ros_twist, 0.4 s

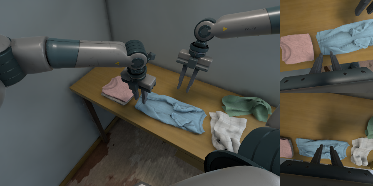R 447 -404 947, -12 18 -98, -82 -57 -1, 31. L 487 -201 921, 8 -12 -99, -82 -58 0, 30. Base. Head -24 49. Camera 126 -36 1419, 60 -27 -75, -41 -91 0

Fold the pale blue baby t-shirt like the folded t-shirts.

right_twist: {linear: {x: 0.120, y: 0.104, z: -0.024}, angular: {x: 0.10, y: 0.07, z: 0.00}}
right_gripper: {position: 0.031}
left_twist: {linear: {x: 0.005, y: 0.013, z: -0.011}, angular: {x: -0.13, y: -0.07, z: 0.00}}
left_gripper: {position: 0.030}
cmd_vel: {linear: {x: 0.000, y: 0.000}, angular: {z: 0.000}}
head: {pan: 0.00, tilt: 0.00}
